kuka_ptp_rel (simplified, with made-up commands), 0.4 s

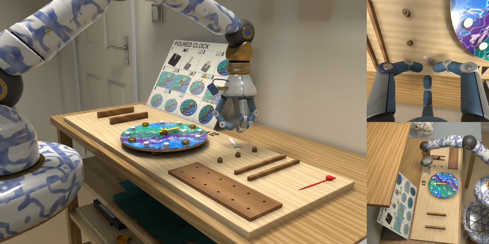R joints 7 46 -6 72 -1 64 -71, 604 -128 66, -6 -9 -99, 49 86 -11, 24, tips 0 -20 132, 17 10 132, -17 9 132. Torso joints 491. Base. Camera -52 -783 355, 57 78 -28, 81 -59 -1

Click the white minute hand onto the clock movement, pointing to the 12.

PTP_REL {A1 0.15, A2 3.28, A3 0.25, A4 1.90, A5 0.03, A6 -5.20, A7 0.90}
GRIP(24.0)
